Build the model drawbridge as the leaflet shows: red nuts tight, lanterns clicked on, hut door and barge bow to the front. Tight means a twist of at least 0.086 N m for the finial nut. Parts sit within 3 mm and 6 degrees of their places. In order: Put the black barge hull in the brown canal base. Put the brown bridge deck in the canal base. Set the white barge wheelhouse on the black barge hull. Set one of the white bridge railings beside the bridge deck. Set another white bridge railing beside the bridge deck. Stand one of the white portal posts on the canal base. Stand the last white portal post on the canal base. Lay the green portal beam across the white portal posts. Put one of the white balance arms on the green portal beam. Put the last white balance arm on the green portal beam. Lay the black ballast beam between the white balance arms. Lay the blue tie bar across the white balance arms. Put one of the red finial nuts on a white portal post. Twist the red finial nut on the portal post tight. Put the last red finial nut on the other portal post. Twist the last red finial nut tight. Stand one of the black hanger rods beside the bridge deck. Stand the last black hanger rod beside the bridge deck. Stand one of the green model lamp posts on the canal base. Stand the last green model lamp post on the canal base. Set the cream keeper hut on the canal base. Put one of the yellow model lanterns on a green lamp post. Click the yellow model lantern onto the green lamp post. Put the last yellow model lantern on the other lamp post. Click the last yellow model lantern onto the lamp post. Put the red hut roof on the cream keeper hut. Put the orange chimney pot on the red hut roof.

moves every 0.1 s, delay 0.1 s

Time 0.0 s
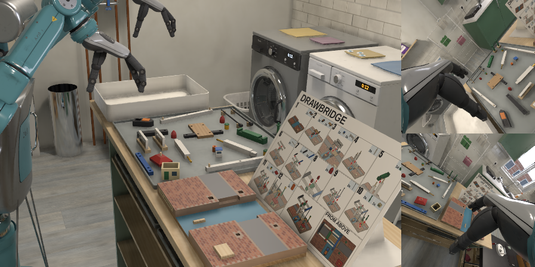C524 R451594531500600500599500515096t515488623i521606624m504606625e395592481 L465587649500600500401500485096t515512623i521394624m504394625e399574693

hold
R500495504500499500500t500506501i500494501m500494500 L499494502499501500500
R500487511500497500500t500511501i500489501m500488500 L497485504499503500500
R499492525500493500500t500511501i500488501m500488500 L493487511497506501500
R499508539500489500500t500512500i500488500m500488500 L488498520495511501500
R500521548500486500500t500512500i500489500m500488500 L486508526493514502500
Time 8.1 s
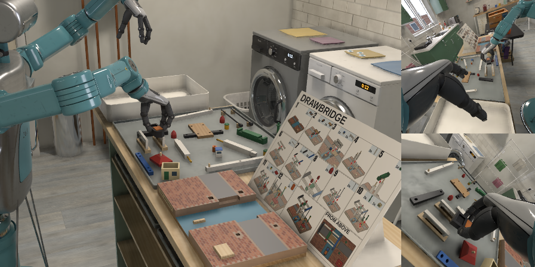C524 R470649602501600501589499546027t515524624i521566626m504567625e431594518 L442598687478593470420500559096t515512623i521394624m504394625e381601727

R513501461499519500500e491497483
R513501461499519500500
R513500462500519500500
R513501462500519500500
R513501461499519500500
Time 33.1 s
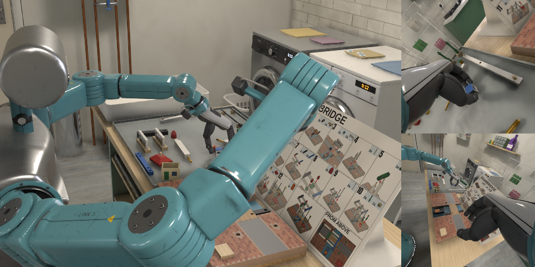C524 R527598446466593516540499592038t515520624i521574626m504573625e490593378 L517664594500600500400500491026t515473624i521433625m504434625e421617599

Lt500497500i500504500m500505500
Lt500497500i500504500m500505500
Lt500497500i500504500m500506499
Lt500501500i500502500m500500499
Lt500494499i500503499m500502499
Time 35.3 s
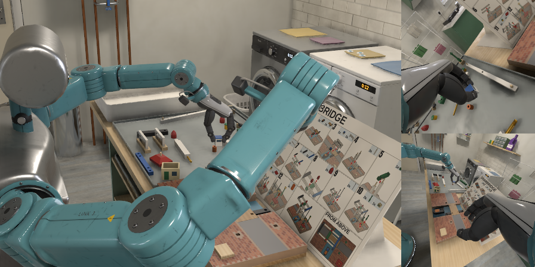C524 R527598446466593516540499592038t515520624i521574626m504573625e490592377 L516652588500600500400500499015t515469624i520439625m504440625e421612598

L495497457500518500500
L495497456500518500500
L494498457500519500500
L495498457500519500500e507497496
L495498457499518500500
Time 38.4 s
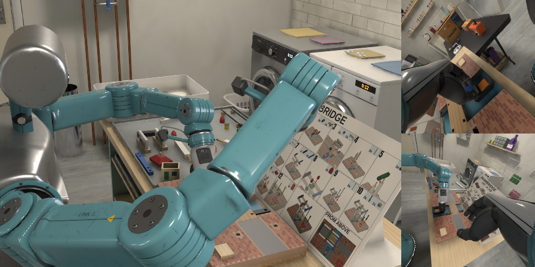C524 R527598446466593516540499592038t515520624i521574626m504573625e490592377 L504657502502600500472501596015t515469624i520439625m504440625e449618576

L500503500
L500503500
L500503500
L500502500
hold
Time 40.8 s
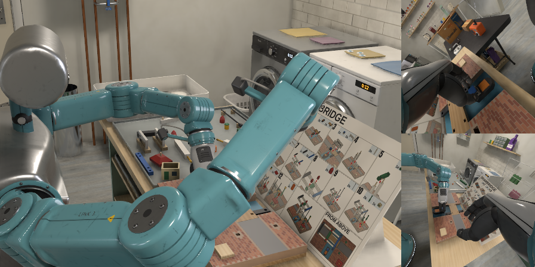C524 R527598446466593516540499592038t515520624i521574626m504573625e490592378 L504654502502600500472501596028t515475624i521432625m504432625e449617576

L492484526500489500500t500498500i500501500e480488522
L488493538499484500500t501493499i500504499m500502500e471493530
L486497544499482500500t500499500i500501500m500501500e465496532
L486498545500481500500t500495499i500504499m500503499
L486498544500481501500t499504501i500499501m500499500
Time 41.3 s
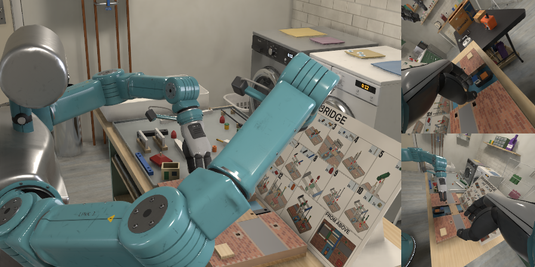C524 R527598446466593516540499592038t515520624i521574626m504573625e490592377 L499647518503600500451501587017t516468624i521436625m504436625e437612588

L486498544500482501500m500499500
L487497545500482501500
L487497545500481501500
L486498544500481501500e463496514
L486498544500481500500
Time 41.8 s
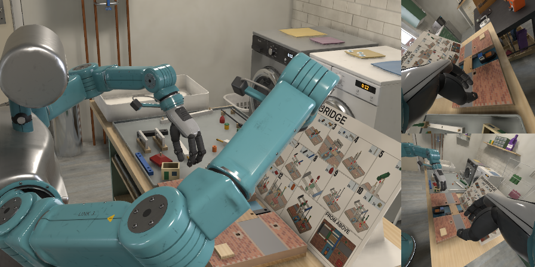C524 R527598446466593516540499592038t515520624i521574626m504573625e490592377 L492646542502600500424501565021t515471624i521435626m504435625e417612600

L486497544500482500500
L487498545500482501500
L487498545500481501500
L486497544500481500500
L486497544500482500500
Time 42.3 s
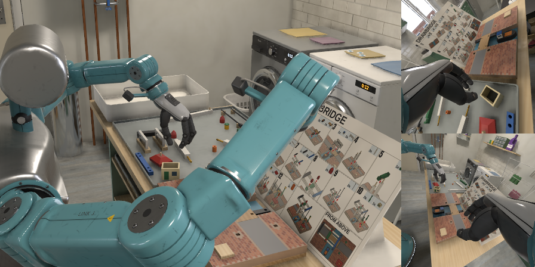C524 R527598446466593516540499592038t515520624i521574626m504573625e490592377 L485645567501600500406501534021t515471624i521435626m504435625e399612605

L487498545500481501500
L487498545500481501500
L486498544500481501500
L486498544501481500500
L486498544501482500500
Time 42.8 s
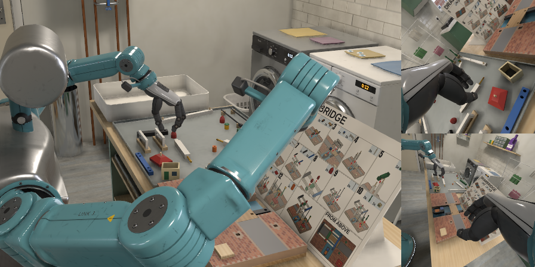C524 R527598446466593516540499592038t515520624i521574626m504573625e490592377 L478643591500600499400500499021t515471624i521435626m504435625e385614606

L486497545500482501500
L487499543500482501500
L491509532500486500500
L494519520500491500500
L497521510501496500500
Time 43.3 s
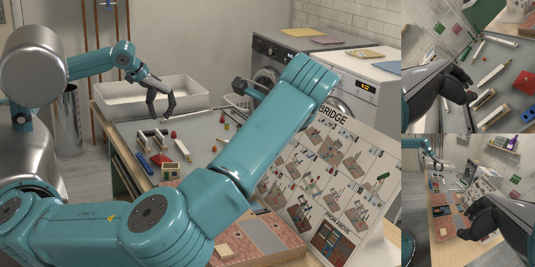C524 R527598446466593516540499592038t515520624i521574626m504573625e490592377 L471644614500600499406499467021t515471625i521435626m504435625e379615606

L499517503
L500510500
L500503499500500500500
hold
hold
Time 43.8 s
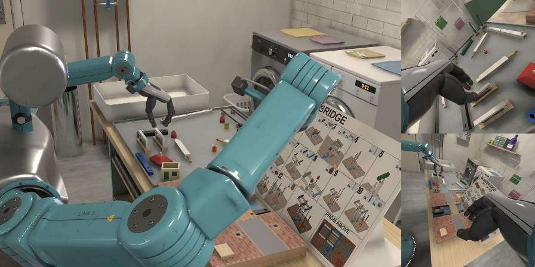C524 R527598446466593516540499592038t515520624i521574626m504573625e490592377 L471651616499600500407499464021t515471625i521435626m504435625e377616605

hold
L500506500
L500512500
L500516500500499500500
L500516500
L500512500
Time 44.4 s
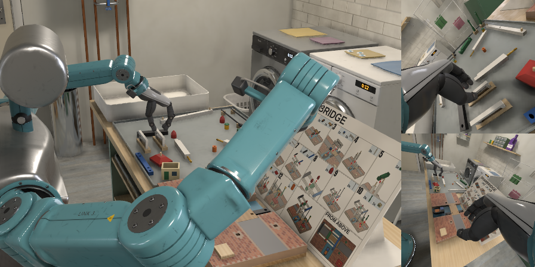C524 R527598446466593516540499592038t515520624i521574626m504573625e490592377 L471655616499600500407499463021t515471625i521435626m504435625e376617605

L500508500
L500504499
hold
hold
Lt500496500i500504500m500502500
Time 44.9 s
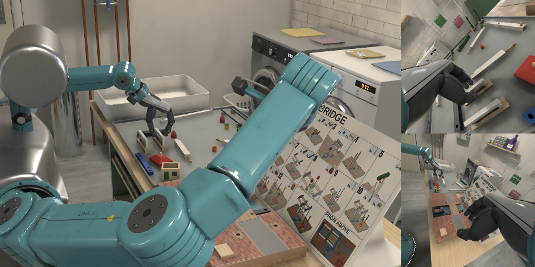C524 R527598446466593516540499592038t515520624i521574626m504573625e490592377 L471659616500600500407500463021t515471625i521435626m504435625e376618605

Lt500494500i500506500m500505500
Li500506500
Lt500495500i500507500m500505500
Lt500495500i500506500m500505500
Lt500495500i500507500m500505500
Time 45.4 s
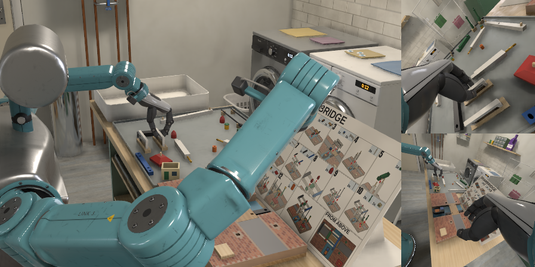C524 R527598446466593516540499592038t515520624i521574626m504573625e490592377 L471659616500600500407499463008t515465625i521443626m504441625e376618605

Lt500500499i500502499m500505500
Lt500497499i500505498m500501500
L500501500t501489497i500508497m501501499
Lt502482494i499511496m501503498
L500499500t502479492i499514494m500505497
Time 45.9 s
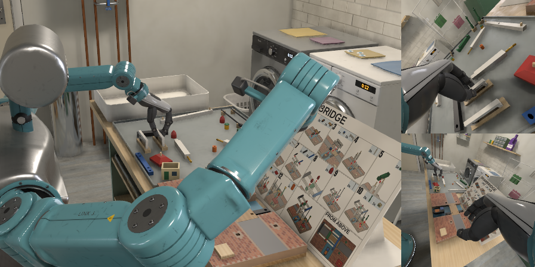C524 R527598446466593516540499592038t515520624i521574626m504573625e490592377 L471659616500600500407500463004t515464625i521445626m504444625e376618605

L500495500
L500490500t502481493i499515494m500506497
L500487500
L500488500
L500493500
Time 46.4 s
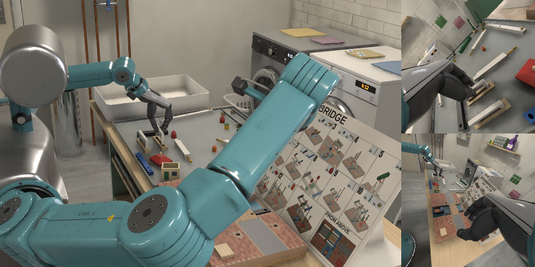C524 R527598446466593516540499592038t515520624i521574626m504573625e490592377 L471655616500600500407500463003t515463624i522446626m504444625e376617605

L500497500
hold
hold
hold
L502490497
L506481491
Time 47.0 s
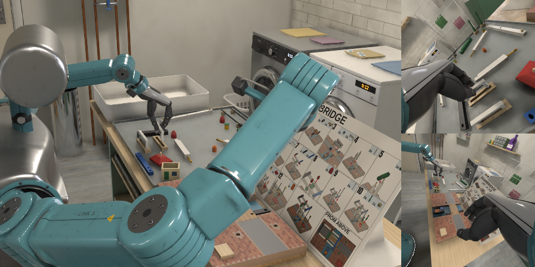C524 R527598446466593516540499592038t515520624i521574626m504573625e490592377 L471654616500600500407499463003t515463624i522446626m504444625e376617605

L514483477
L521490464
L525495457500499500500
L526497455
L527498455e536495499
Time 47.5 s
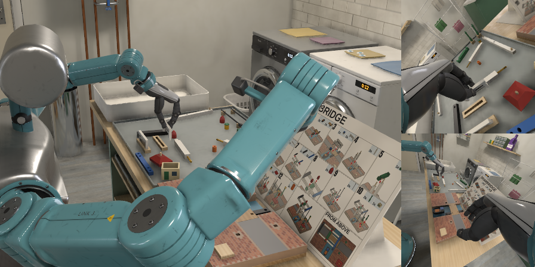C524 R527598446466593515540499592038t515520624i521574626m504573625e490592377 L479647602500600500407500462003t515463624i522446626m504444625e387616606

L527498455e538494497
L526498455500499500500e541494494
L526498455e541495492
L527498456e543494488
L526498456
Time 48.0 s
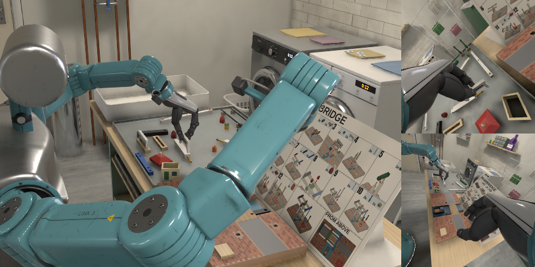C524 R527598446466593515540499592038t515520624i521574626m504573625e490592377 L493646577500600500408499461003t515463624i522446626m504444625e408613603

L526498455499499499500
L527498455
L527498455
L526498455t503481493e539491472
L526498455500499499500
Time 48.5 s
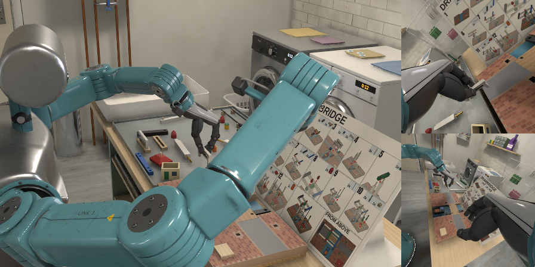C524 R527598446466593515540500592038t515520624i521574626m504573625e490592377 L507645552500600499408499460003t515463624i522446626m504444625e431611592

L526497456
L526498455
L526498455
L526498455500499499500
L525499457e525494456
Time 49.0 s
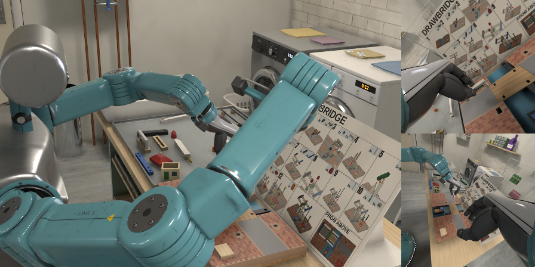C524 R527598446466593515540499592038t515520624i521574626m504573625e490592377 L521643527500600499409500459003t515463624i522446626m504444625e450608572

L521507465e518498464
L515515476
L507517488
L502515496
L500511500
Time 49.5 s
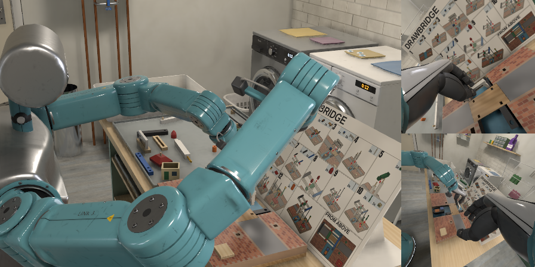C524 R527598446466593516540499592038t515520624i521574626m504573625e490592377 L530648511501600499409500458003t515463624i522446626m504444625e459608556

L500508500
L500505500
hold
Lt504481493i497515494
hold
